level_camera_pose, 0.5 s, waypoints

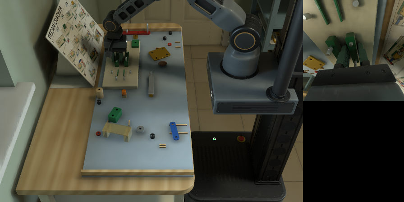R -175 972 1281, 1 100 1, -100 1 1, 26. Base. Camera 1025, -2 70 72, 100 2 0
R456743570501600501400501501026 B500500500

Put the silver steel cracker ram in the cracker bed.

R464728565501600501400501501035
